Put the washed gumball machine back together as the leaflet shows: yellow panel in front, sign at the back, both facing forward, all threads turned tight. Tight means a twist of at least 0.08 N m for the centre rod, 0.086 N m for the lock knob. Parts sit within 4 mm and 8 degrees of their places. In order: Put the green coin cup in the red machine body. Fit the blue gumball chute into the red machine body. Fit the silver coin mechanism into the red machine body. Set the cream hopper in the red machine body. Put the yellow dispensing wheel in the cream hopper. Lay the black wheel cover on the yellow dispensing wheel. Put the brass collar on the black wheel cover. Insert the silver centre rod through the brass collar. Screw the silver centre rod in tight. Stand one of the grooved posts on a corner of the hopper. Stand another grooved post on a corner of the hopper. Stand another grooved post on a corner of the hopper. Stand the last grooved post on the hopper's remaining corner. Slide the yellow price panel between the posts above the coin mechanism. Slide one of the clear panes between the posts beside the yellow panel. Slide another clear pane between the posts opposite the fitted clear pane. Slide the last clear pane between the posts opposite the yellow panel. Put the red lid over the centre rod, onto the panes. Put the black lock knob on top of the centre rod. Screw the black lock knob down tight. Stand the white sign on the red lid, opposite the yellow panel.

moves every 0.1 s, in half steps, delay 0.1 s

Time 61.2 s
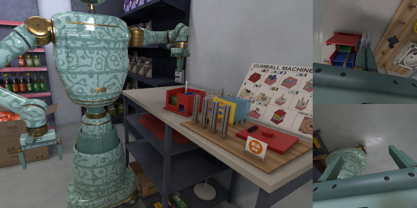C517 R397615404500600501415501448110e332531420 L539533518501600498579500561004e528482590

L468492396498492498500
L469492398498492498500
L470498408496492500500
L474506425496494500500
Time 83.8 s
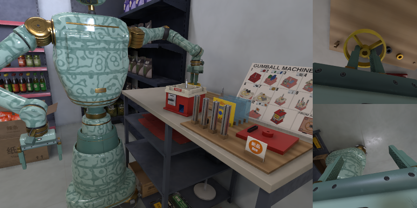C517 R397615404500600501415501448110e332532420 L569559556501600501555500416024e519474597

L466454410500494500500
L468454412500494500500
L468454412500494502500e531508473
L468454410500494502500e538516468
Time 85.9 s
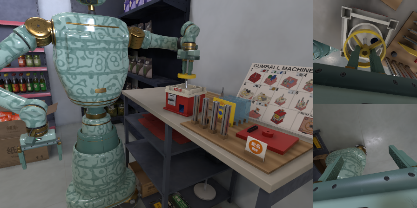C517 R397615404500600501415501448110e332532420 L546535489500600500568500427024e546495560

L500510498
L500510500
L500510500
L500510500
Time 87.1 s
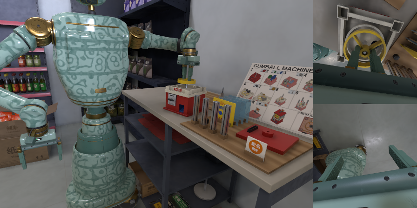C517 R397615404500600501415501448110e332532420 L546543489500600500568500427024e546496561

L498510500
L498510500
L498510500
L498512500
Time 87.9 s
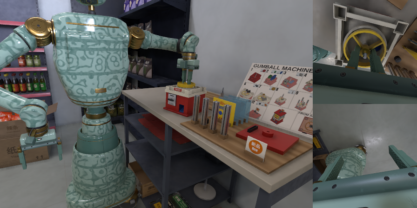C517 R397615404500600501415501448110e332532420 L546548489500600500568500427024e546497561

L498510500
L498510500
L498510500
L498512500
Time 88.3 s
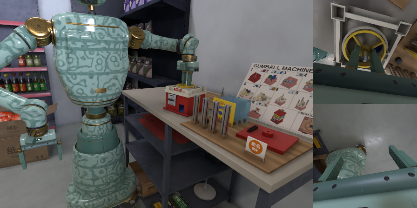C517 R397615404500600501415501448110e332532420 L546550489500600500568500427024e546498561

L498512498
L498508498
L498504500
hold
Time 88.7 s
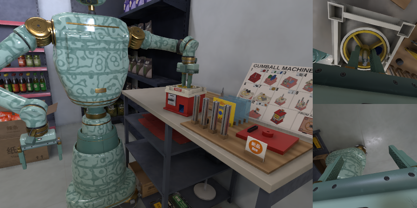C517 R397615404500600501415501448110e332532420 L546552489500600500568500427024e546498561

hold
L498500500500498500510
hold
hold
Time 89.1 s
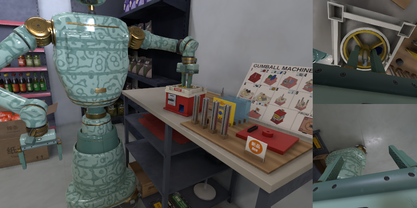C517 R397615404500600501415501448110e332532420 L546553489500600500568500427034e546498561

hold
L500494500
L500476500
L507462509500496500500
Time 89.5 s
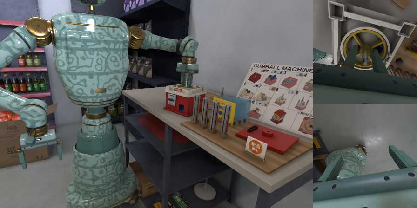C517 R397615404500600501415501448110e332532420 L546552489500600500569500427034e546498561

L524464533500482500500
L542476559500468500500
L551486578500460500500
L559492585500458500500
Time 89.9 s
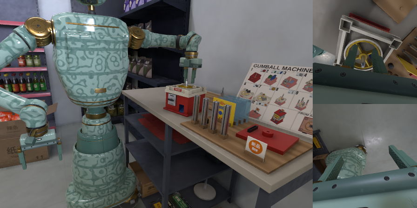C517 R397615404500600501415501448110e332532420 L552546497500600500579500439034e544491568

L560494587500456500500e464434552
L562494588500456500500
L560496587500456500500
L560502587502456500500
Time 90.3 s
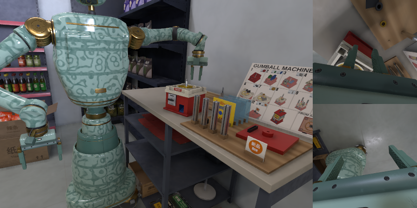C517 R397615404500600501415501448110e332532420 L565545516500600500595500468034e536476579

L557520583500456500500
L550542572500456500500
L536568552502458498500
L522586533502460498500
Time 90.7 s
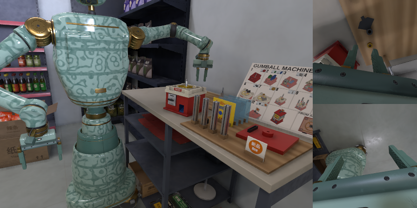C517 R397615404500600501415501448110e332532420 L577551533499600499600501500034e532470584

L508586515500464500500
L502574502500470500500
L498556498500476498500
L498536500500484498500
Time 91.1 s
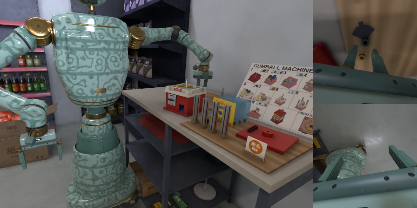C517 R397615404500600501415501448110e332532420 L579568535499600500597501525034e535475581

L498516500
hold
hold
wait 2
L500512502500500500508
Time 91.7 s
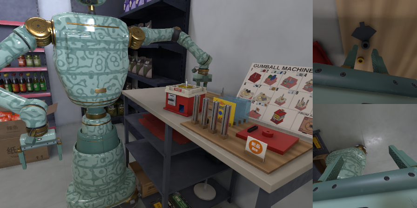C517 R397615404500600501415501448110e332532420 L579571535500600500596500530034e536477579

L500526504
L500534504
L500534502
L500528502
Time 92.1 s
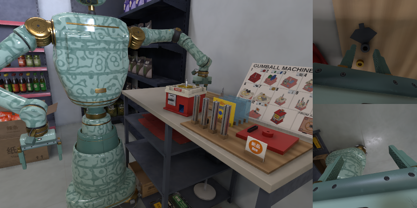C517 R397615404500600501415501448110e332532420 L579576536499600500596501530042e537479578

L500520500
hold
hold
hold
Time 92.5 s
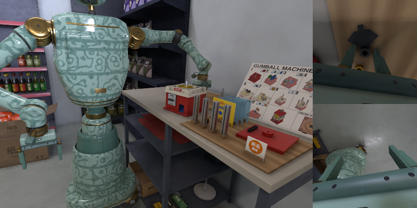C517 R397615404500600501415501448110e332532420 L579580536499600500596501529042e538482577

hold
L500500502500500500460
L500500502500500500460
L500500500500500500466
L498500500
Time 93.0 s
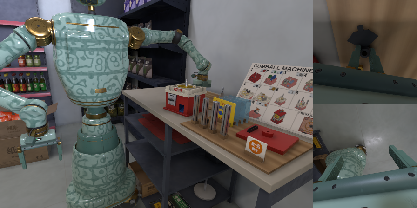C517 R397615404500600501415501448110e332532420 L579580536500600500596500530022e538482577

L498496500
L500484500500508500500
L500470500500518500500
L498458498500534500500
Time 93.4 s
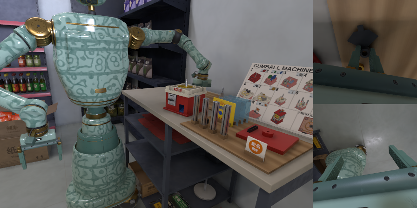C517 R397615404500600501415501448110e332532420 L579578536500600500597500526021e538481578

L496452496500550500500
L493448491500560500500e486484517
L489444487500566500500e486488517
L486446480500568500500
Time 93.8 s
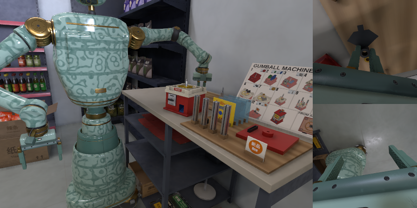C517 R397615404500600501415501448110e332532420 L578568534500600500599500488021e536477580

L483448476500568500500
L479452469502568500500
L476458465502568500500
L472464461500568502500
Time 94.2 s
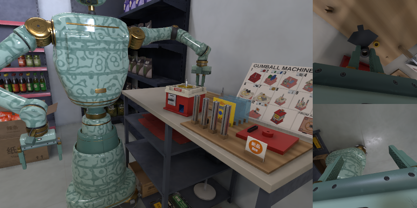C517 R397615404500600501415501448110e332532420 L574557529501600501581500441021e534475582

L470466460500568502500
L469470458500568500500
L469472456500568500500
L469472456500566500500
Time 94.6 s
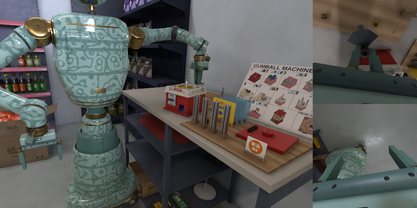C517 R397615404500600501415501448110e332532420 L567550520501600501542500409021e534475582

L471472456500568500500
L469472456500568502500
L469472456500566502500
L469472456500568500500
